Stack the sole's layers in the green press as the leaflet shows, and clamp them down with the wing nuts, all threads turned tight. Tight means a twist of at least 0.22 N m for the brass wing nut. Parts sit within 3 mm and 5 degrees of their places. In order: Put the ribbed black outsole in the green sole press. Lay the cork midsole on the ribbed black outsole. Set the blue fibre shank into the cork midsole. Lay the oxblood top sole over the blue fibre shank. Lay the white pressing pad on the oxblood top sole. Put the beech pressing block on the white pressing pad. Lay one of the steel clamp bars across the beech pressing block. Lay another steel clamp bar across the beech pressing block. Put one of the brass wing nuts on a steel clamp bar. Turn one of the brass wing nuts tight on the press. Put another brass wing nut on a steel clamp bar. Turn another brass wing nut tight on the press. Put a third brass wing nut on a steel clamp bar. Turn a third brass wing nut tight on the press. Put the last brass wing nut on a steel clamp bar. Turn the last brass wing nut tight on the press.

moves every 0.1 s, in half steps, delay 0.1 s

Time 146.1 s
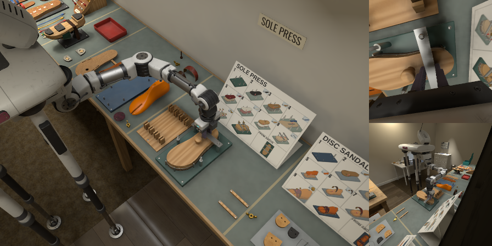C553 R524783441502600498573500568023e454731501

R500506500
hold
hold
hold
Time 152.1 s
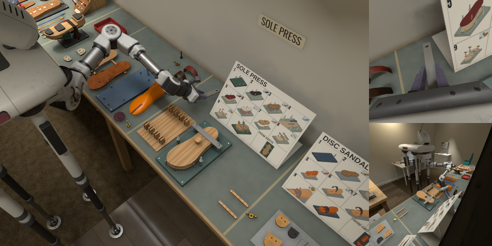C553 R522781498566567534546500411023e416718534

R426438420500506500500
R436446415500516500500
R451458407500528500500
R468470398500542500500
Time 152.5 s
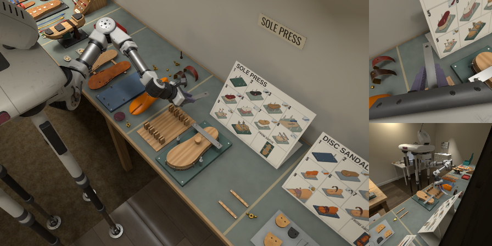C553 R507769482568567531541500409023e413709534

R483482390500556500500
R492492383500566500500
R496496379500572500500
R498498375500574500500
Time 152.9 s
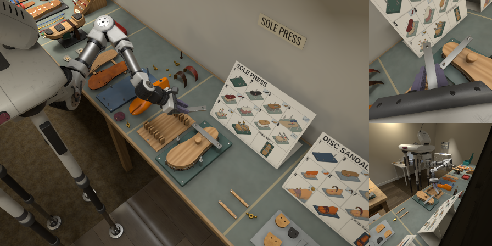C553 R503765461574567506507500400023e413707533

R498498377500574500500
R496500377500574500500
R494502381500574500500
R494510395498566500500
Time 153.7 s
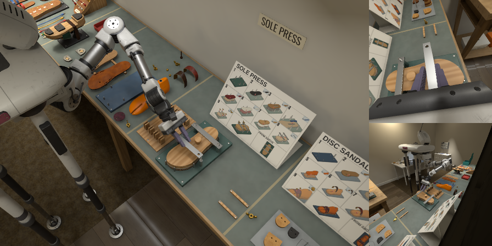C553 R501770419551567447428500431023e426703525

R500512500
hold
hold
hold
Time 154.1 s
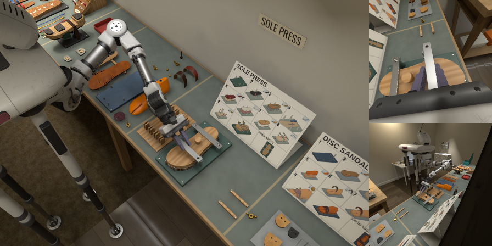C553 R501773419550567445427500432023e427706525

hold
R503500506
R511502511
R516506518500502498500
R516508520
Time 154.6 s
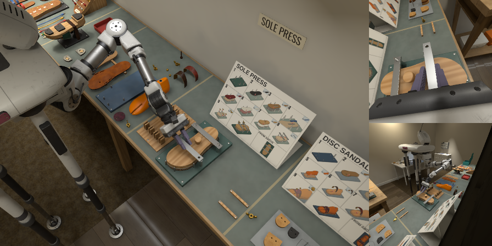C553 R503774420550567445427500432023e427706525

R513512515
R505514507
R502514502
R500510500
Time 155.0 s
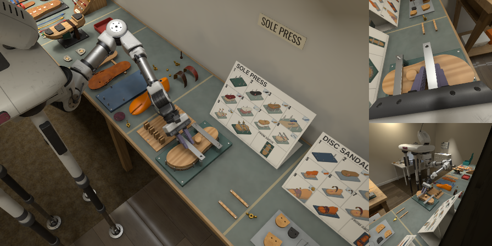C553 R505776422550567445426500433023e427707525

hold
hold
hold
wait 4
R500504500
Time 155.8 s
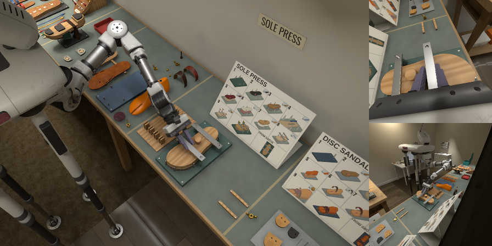C553 R505777422550567445426500433023e427708525

R500512500
R500520500
R498524500
R498520500
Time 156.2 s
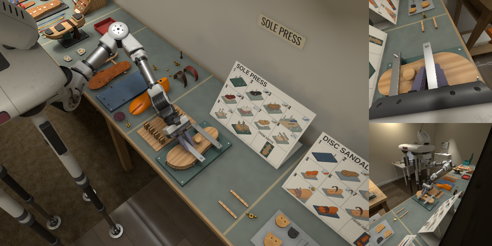C553 R505780422550567445426500433023e428710526

R500512500
hold
hold
hold
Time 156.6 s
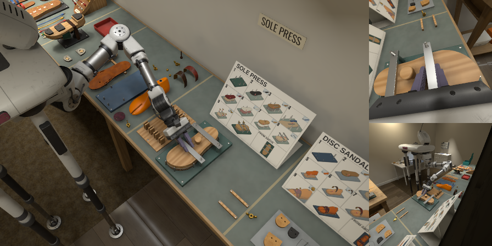C553 R505783422550567445426500433023e428713526

R498500500500500500513
hold
hold
hold
R500492500
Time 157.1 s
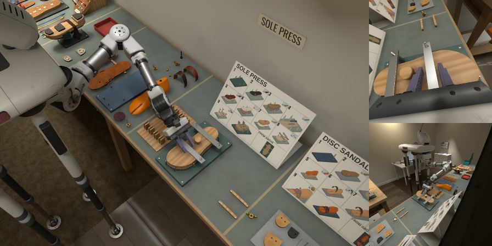C553 R505782422550567445426500433036e428714526

R500478500
R499458510500494502500
R495440528502482504500
R488440559499466506500
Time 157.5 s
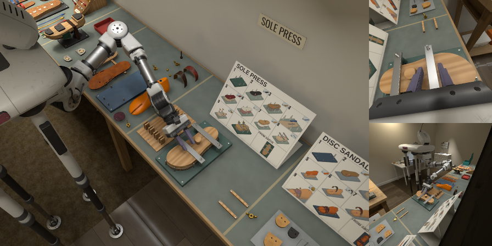C553 R505777423551567446428500431036e427710526

R479456592493452505500
R472478620487440505500
R469492632483436506500
R467498633481434508500
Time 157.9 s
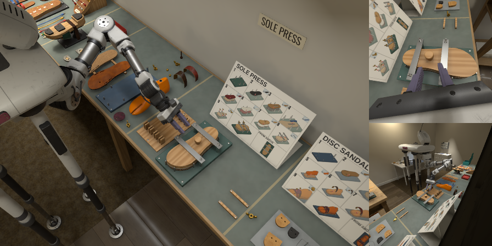C553 R500769443564567463456493410036e412708534

R464500635481434510500
R462502635481436510500
R462504635481436512500
R460504635480436516500
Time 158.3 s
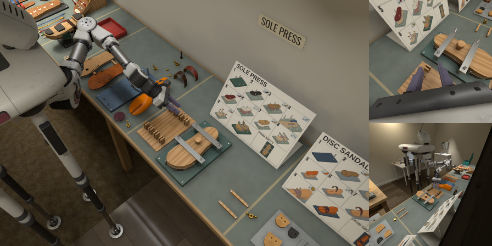C553 R492769470572568485500479402036e389715542

R459502633482436518500
R458504635482438520500
R457504632482438522500
R457504632481440526500e453468489
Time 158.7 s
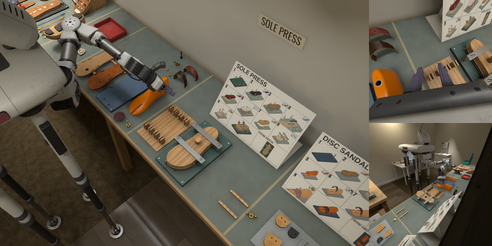C553 R484770497564576506544469416036e372715542

R455504630481440528500e465464488
R453504630481442530500e475468489
R451504630481442530500e489476491
R451504628483444532500e499476494
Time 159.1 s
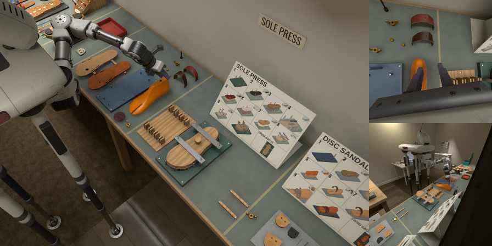C553 R474770523543589517580472447036e363709540

R451504624482444534500e514482497
R454510616482446534500e524488500
R457520606483448530500e530498503
R463536593481448524500e529512507
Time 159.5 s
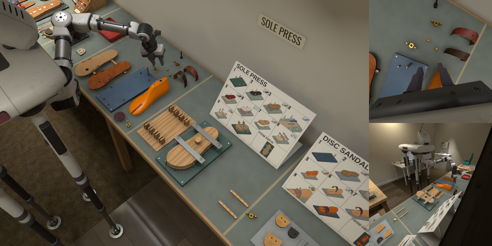C553 R464772547515598515598488484036e365706539

R470550575482450516500e527524509
R476564558483452510500
R484572541485456505500
R489564527490464501500
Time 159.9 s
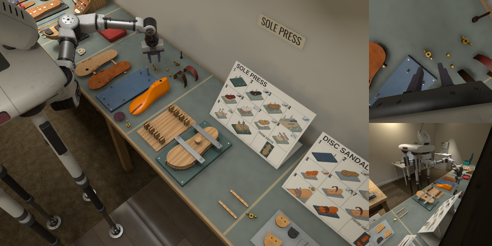C553 R458783562500600504598499520036e370710541

R494546518494476499500
R497524508498486500500
R500508504
R502502500500500500500
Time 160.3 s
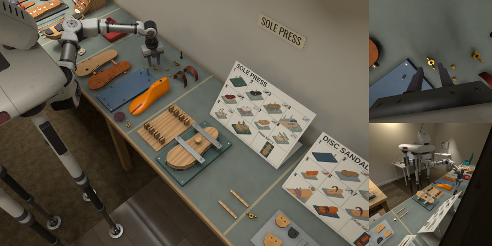C553 R457791565500600500594500535036e370717542

hold
hold
hold
R500510500500498500500e502498500
R502524502500496500500e504502500
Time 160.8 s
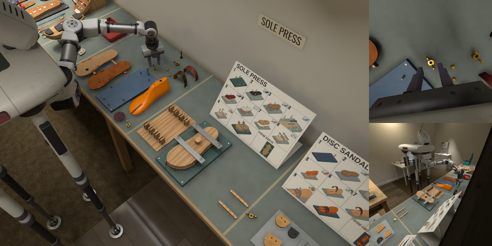C553 R457791565500600500594500535036e371717543

R502540502500494500500
R502548502500492500500
R502538502
R502522502
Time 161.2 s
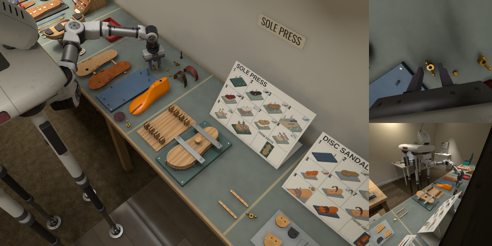C553 R458799565500600500592500539036e372720543

R500510500
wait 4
R500502500
R500500500500500500464
hold
hold
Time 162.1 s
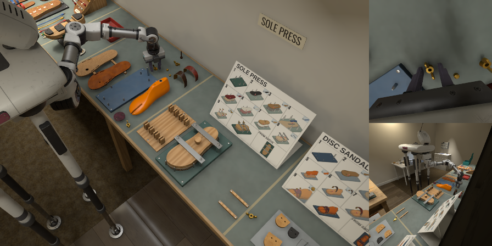C553 R458801565500600500592500539036e372722543

hold
hold
hold
R500496500
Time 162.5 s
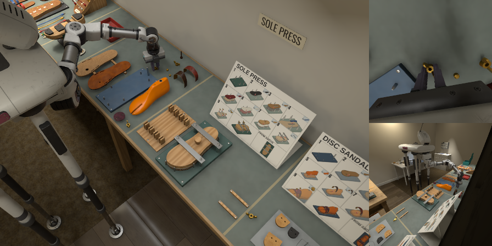C553 R458801565500600500592500539016e372722543

R505478492500498500500
R510456479500496500500
R523432452500492500500e509456495
R535416427500488500500e519444492
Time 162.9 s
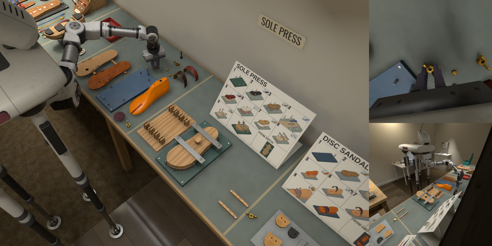C553 R459796564500600500592500540016e372720543

R545408412500486500500e525442490
R548408406498486500500e531448489
R548416404498486500500e540446486
R548430398500486500500
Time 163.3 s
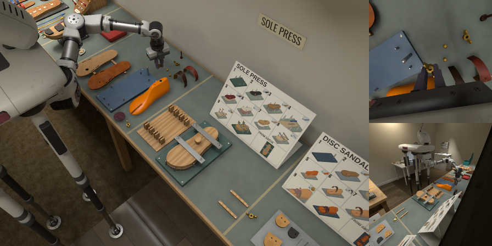C553 R467779548500600500588500548016e377709541

R551448393500484500500
R556464387500484500500
R558480383498486500500e575508491
R560492377498486500500e582512488
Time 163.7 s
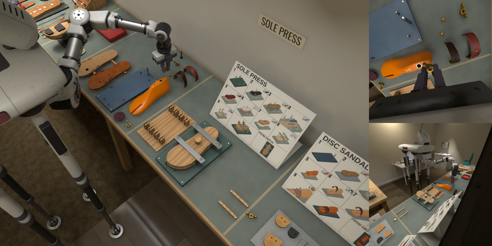C553 R477767526500600501582500558016e388701538

R561500375498486500500e589502479
R561500375500486500500e594490467
R561500375500486500500e594490461
R563500376500484498500e597494453
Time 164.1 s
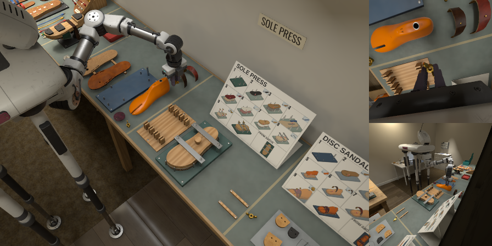C553 R490766502500600500576500565016e405702534

R563500376500484498500e598494445
R561500375500486500500e595496439
R558506381500486500500e591500435
R556514387498486498500e585508434
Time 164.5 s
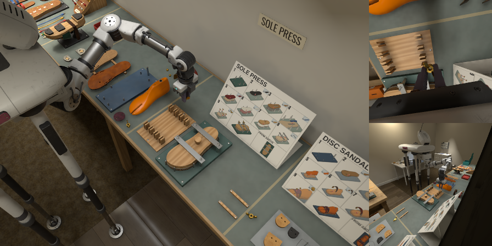C553 R502766477500600500568500573016e426700524

R548526402498488498500e572516441
R538532419500490498500e559520448
R525532446500492500500e540518464
R515524467
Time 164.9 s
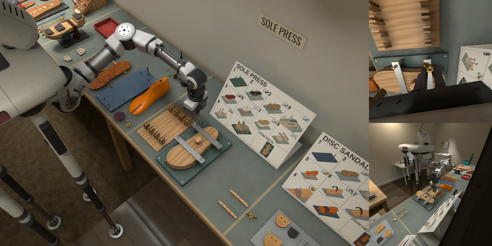C553 R512771456500600500562500579016e441703512

R507512489
hold
hold
hold
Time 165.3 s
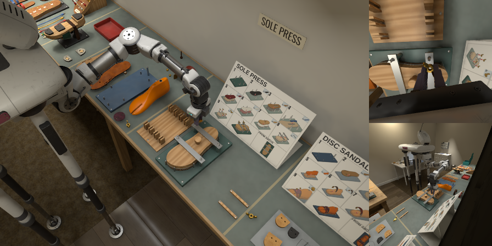C553 R514774452500600500560500580016e444705509

R500500500500498500500
hold
hold
R496502504
R493506505
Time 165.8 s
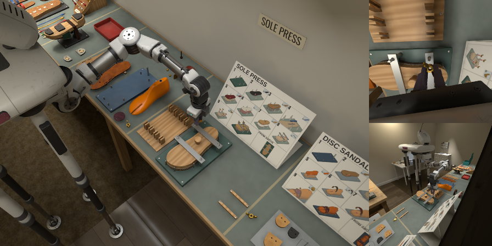C553 R514774452500600500560500580016e444705509

R489510509
R487514509
R489516507
R494518503
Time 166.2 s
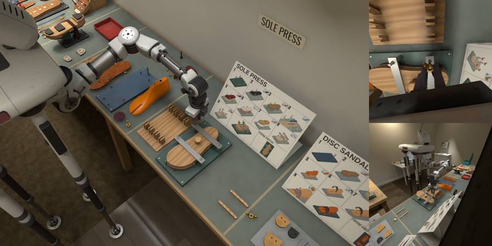C553 R512776454500600500560500580016e443706511

R498514502
R500510502
hold
hold
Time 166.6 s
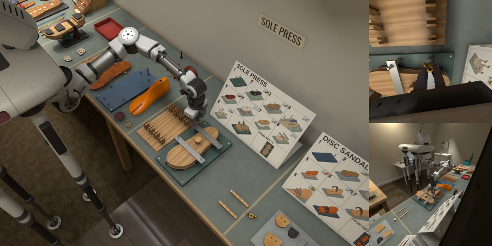C553 R511778454500600500560500580016e442707512

R500506500
hold
R502504498
R504504498
R504504496
R502502498
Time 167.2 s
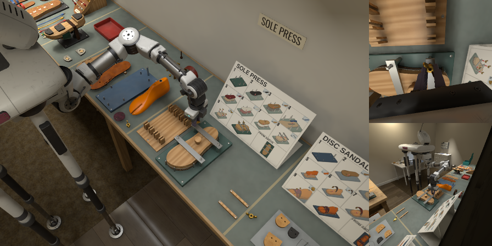C553 R512779454500600500560500580016e443707511

hold
hold
R500504498
R500510500e500500500
R500514500
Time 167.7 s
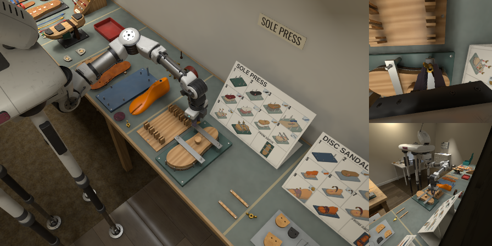C553 R512779454500600500560500580016e443707511

R500512500500508500500
R500506500500548500500e500510504
R500502500500590500500
R500500500500614500500e499516506
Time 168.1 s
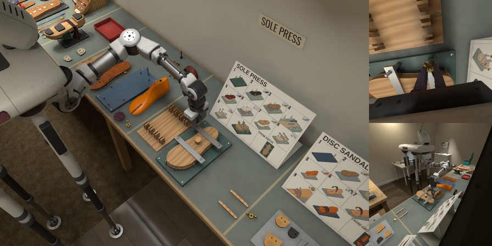C553 R512782454499600500575500566016e443709511

R500500500500620500500
R500500500500620500500e500512504
R502500500500614500500
R504500502500574500500
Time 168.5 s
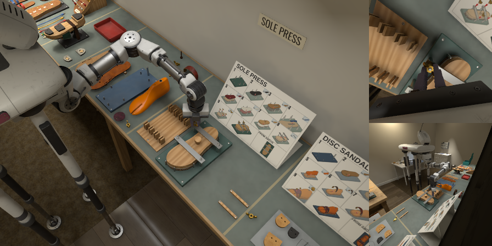C553 R511782454500600500600500491015e443712513

R504500500500532500500
hold
R506500501
hold
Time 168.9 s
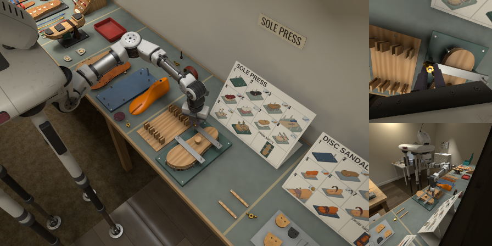C553 R511782454499600500595501467015e443714513

R506500501500500498524
hold
hold
hold
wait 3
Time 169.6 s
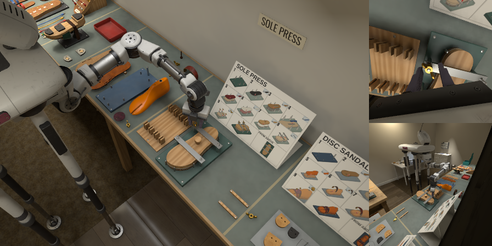C553 R512782454500600500594500467039e443714513

hold
R511494513500492500500
R529482533500478500500e498486498
R545478535500468500500
R551486511500464500500
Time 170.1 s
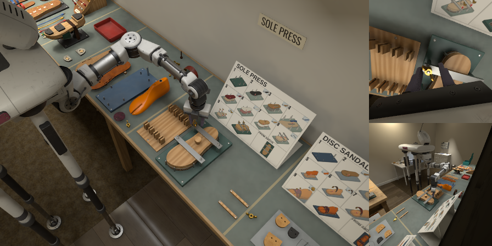C553 R514780457500600500596500473039e443713513

R542496478500464500500
R525498448500464498500
R496500441500464498500
R469500453500464498500e501484494
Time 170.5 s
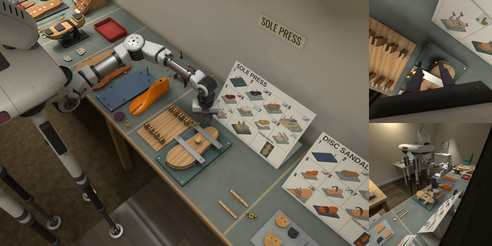C553 R522779455500600500600500498040e448713507

R453500487500464500500e482480518
R451500523500466500500e466480537
R463502551498466500500
R479502568500464500500
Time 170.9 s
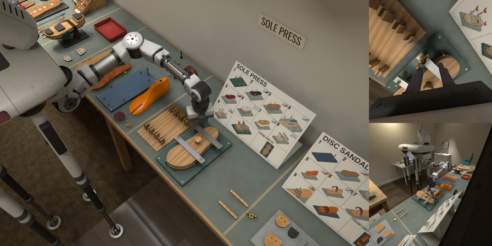C553 R515778451500600500597499523039e446710509

R506500565500464502500
R534500546500464502500
R547500511500464500500e522502476
R551500477502464498500e536498457
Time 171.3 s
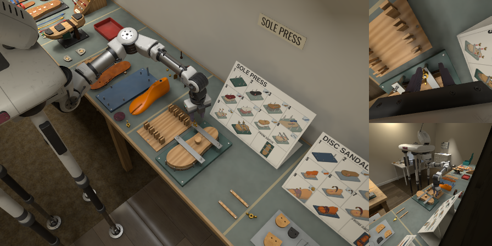C553 R514779462500600499589500546040e441710514

R531500453500466498500e534494457
R504500444500466500500
R472500461500464500500
R449500487500464500500
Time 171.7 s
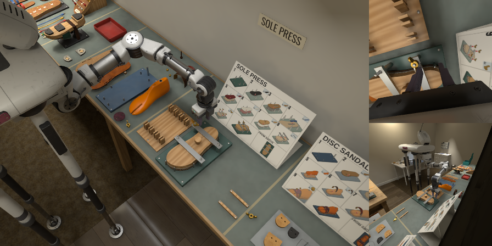C553 R520779456500600500575500566039e447709507

R440500516498464500500
R444500541498466500500e451478547
R466500555500464500500
R496500558500464500500
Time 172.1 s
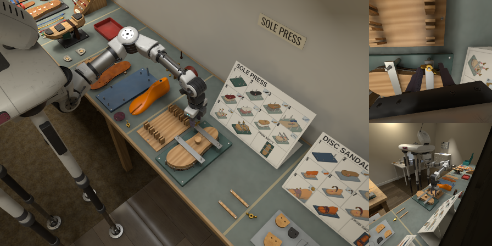C553 R510779457500600500556500583040e440706514

R530502539500464502500
R555502514500466500500
R554502481500466500500e540502458
R536500457500464498500
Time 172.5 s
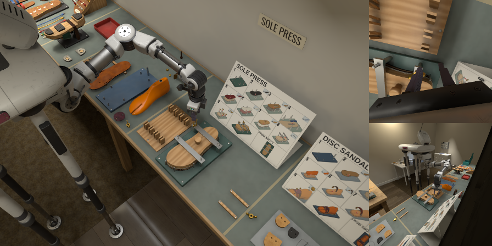C553 R513779465500600500534501594040e439706515

R503500450500464500500
R468500459500464500500
R442500476500466500500
R428500499500466500500
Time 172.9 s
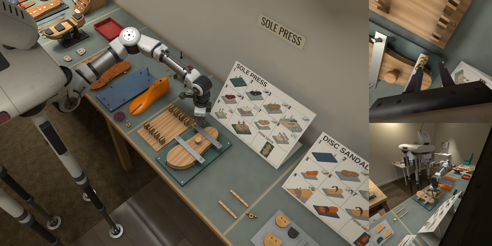C553 R516779457500600500509500600039e443705510

R438500522500464500500e455492544
R464500543500464500500e462508542
R501500548500464500500
R536502542500464502500
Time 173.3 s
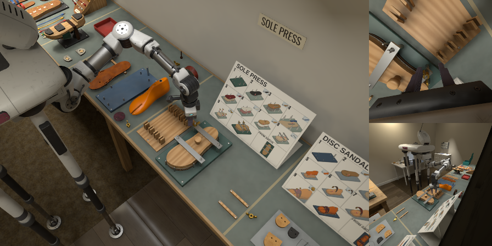C553 R504779459501600500485500599040e436703517

R554502519500464500500
R555500491500466500500
R532500465500466500500e532496465
R501500448500464500500e521488472
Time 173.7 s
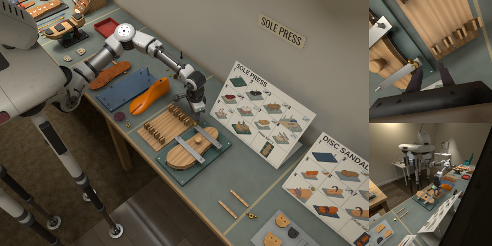C553 R512779464500600500461500592039e439705515

R469500447500464498500e503478486
R444500454500464498500e487480505
R457502472500472500500e491508513
R505504492e508526503
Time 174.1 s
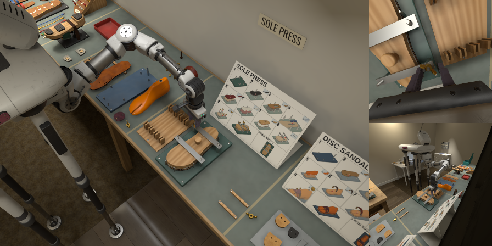C553 R508779455500600500439500579040e440702512

R538510506e519530492
R530516505
R508514501
hold
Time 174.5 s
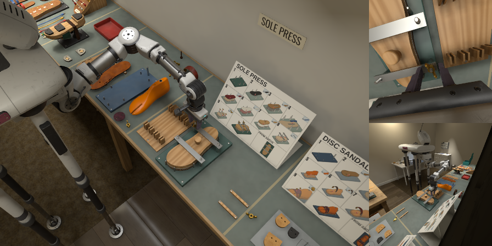C553 R511781454499600500434500575039e443707511

hold
hold
R500500500500538500460
R500500500500578500500e499514506
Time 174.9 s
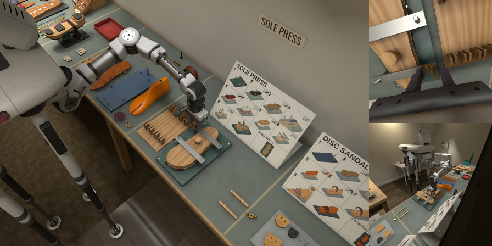C553 R511782454500600500435500576039e443707511

R500502500500600500500
R500502500500600500500e499516506
R500500498500600500500
R500500496500600500500e502512502
